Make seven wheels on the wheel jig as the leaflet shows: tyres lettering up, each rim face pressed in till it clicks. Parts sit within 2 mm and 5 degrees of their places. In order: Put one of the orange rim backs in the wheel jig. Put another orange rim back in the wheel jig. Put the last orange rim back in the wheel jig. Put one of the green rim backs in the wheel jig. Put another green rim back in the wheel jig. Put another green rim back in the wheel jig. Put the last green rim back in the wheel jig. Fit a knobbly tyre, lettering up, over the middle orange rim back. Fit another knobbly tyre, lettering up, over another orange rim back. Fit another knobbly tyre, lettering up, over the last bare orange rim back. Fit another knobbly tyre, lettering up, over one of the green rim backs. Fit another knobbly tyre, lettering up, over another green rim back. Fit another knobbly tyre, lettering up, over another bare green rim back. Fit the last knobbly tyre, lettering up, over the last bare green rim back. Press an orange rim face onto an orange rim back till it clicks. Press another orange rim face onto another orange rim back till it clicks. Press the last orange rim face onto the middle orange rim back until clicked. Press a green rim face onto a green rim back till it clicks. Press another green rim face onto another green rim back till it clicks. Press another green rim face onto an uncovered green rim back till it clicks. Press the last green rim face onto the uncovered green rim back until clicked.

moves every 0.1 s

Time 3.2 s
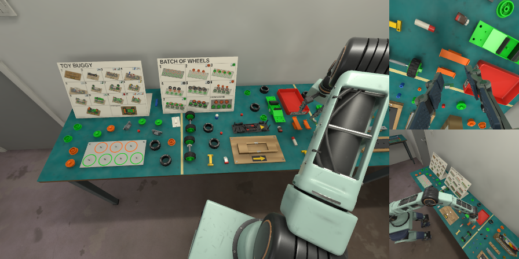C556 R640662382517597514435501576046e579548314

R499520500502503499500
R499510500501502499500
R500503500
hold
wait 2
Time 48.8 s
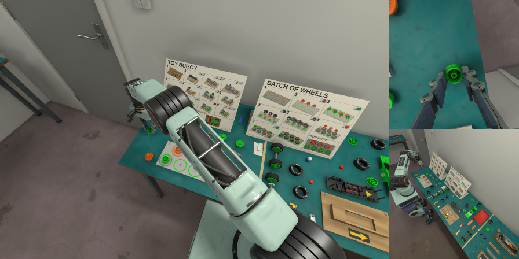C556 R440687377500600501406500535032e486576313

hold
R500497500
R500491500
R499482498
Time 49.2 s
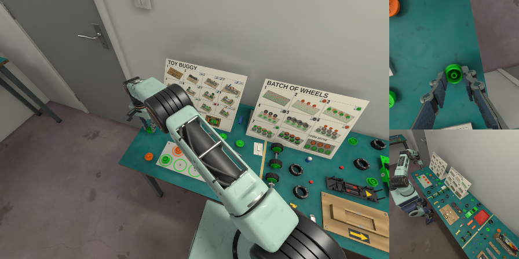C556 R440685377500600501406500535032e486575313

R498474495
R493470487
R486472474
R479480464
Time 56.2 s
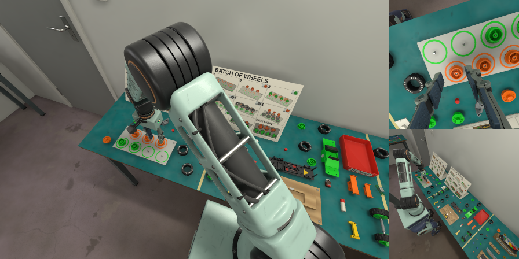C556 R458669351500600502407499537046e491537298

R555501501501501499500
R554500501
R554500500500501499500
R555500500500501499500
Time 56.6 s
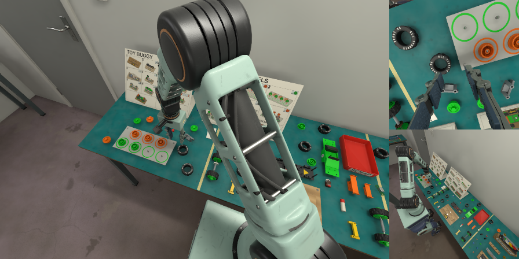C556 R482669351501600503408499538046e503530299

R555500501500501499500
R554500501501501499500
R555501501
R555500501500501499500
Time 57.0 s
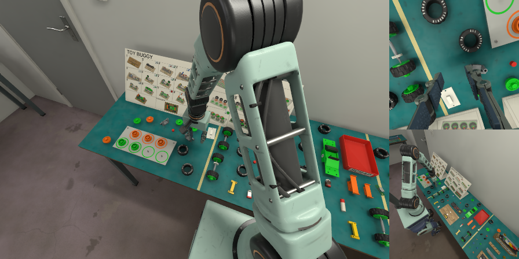C556 R506669351501600505408499539046e515525302

R556500501500501499500
R555500501501501499500
R555500501
R555500501500501499500
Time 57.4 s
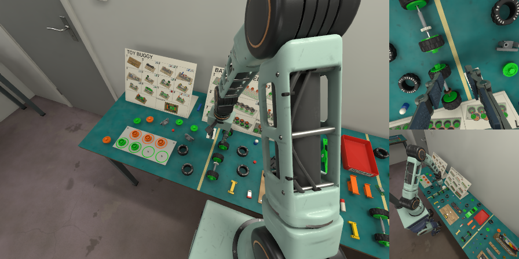C556 R530669351502600505409500540046e529523303

R555500501501501499500
R555500500501501499500
R555500500
R555500501501501499500
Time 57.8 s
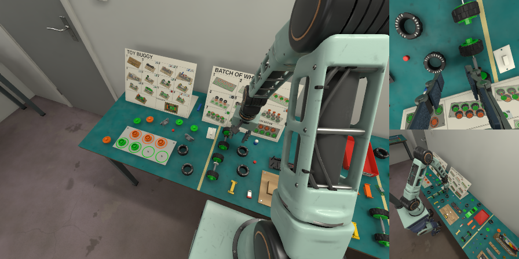C556 R554669352503600506409500541046e544522304

R555500501
R555500501501501499500
R555500500
R554500500500501499500
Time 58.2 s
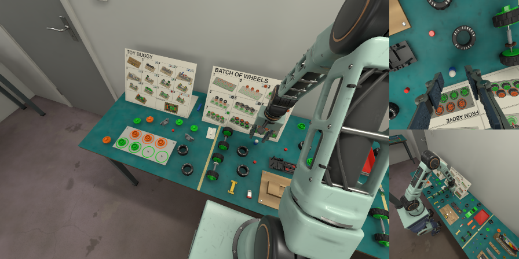C556 R578669352503600507410500543046e559524303

R555500500501501499500
R556500501501501499500
R555499501501501499500
R554500501501501499500
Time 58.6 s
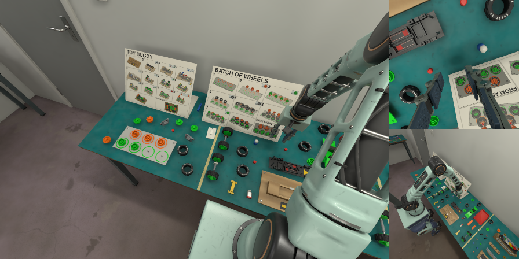C556 R602669352504600508410500544046e573527301

R554500500501501499500
R555500500501501499500
R555499501501501499500
R553500504
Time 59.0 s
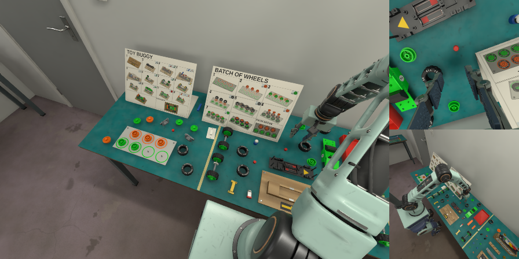C556 R626669353505599509411500545046e586533298

R552500509501501499500
R546500521
R536499535501501499500
R525501545501501499500
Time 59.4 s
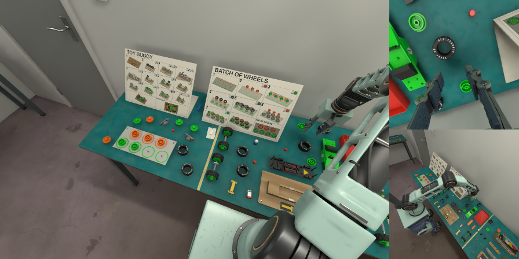C556 R644669364505599510411500546046e595545301

R521504550
R516512543502501499500
R511522530
R506524516502501498500
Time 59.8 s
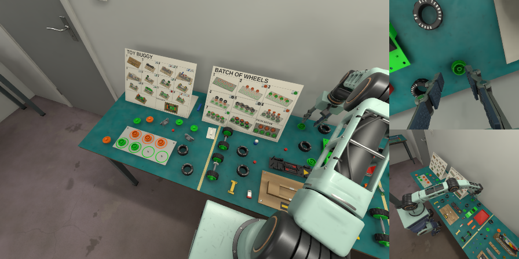C556 R650676379505599511412500547046e598565309

R502519507
R500511503
hold
hold
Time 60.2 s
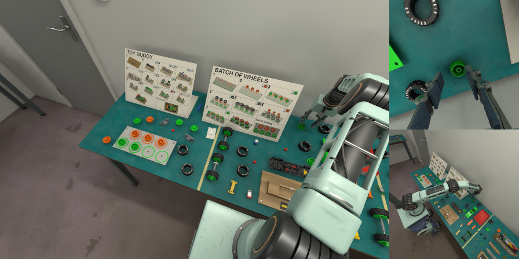C556 R650680381507599512412500548046e598570311

R500500499
hold
hold
R498505505
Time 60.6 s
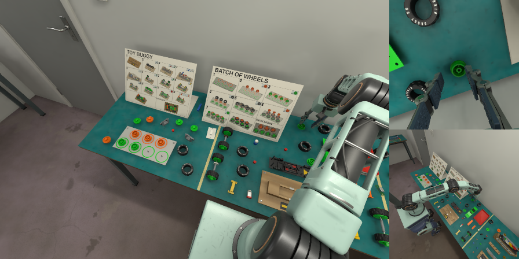C556 R650680381507599512412500548046e598569311

R497509510
R497512508
R498511504501500500500
R499511502
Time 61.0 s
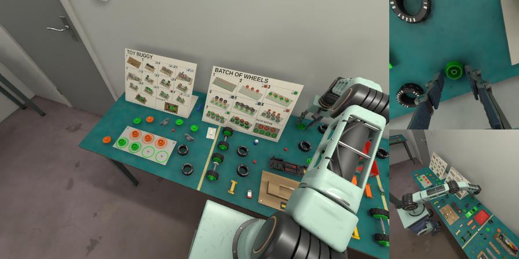C556 R649685384507599512412500548046e597575312

R500510501
R500507500
hold
hold
hold
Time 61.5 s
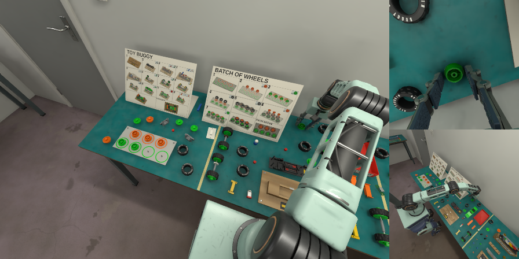C556 R649687384507599513412500548046e598577312

R500500500500500500478
hold
hold
hold
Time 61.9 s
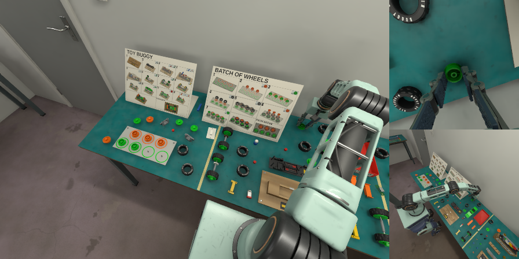C556 R649687384507599513412500548032e598577312

hold
hold
R500499500
R500494500
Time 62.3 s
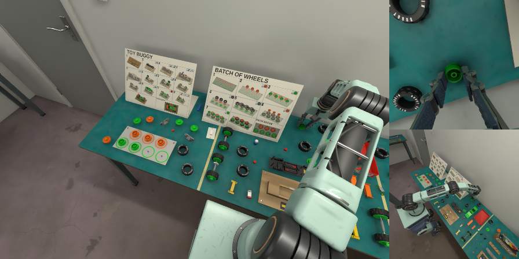C556 R649687383507599513412500548031e598576312

R500486500
R499475496
R496468490
R491467477
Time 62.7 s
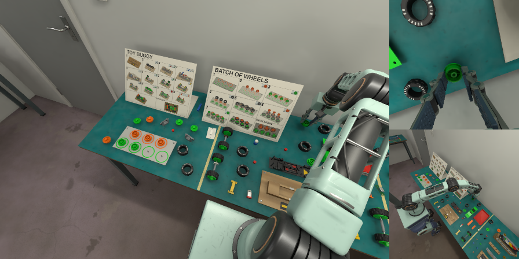C556 R648676380507599513412500548031e597566310

R486472464
R483481455499500501500
R480491451
R476498451
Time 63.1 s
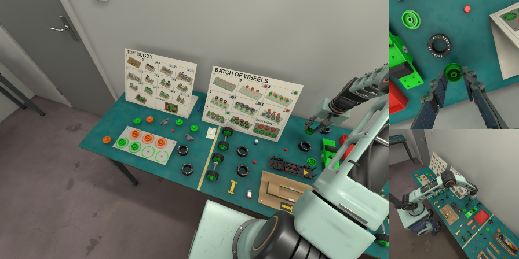C556 R640669361507599513412500548031e594543301

R473500455
R466501461
R459501467
R452501477
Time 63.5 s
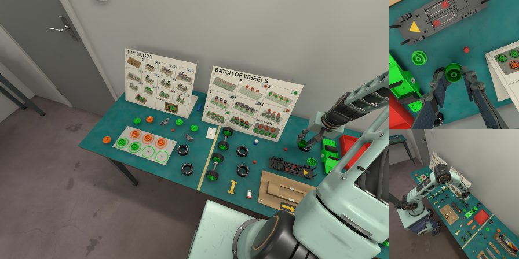C556 R624668345507599513412500548031e588530293

R449500486
R447501494
R446501498
R446500500
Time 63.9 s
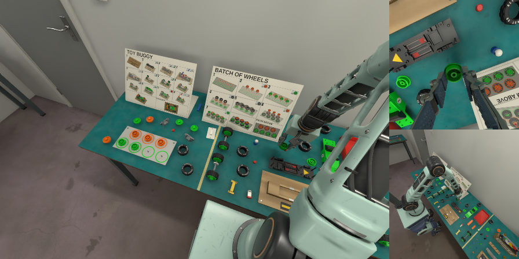C556 R601669342507599513412500548031e575523295

R446500501
R446500501
R445501501
R445500501
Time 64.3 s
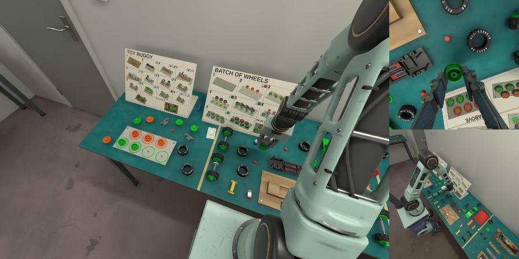C556 R577669342507599513412500548031e560520298

R446500501
R446500501
R446500500
R446500500
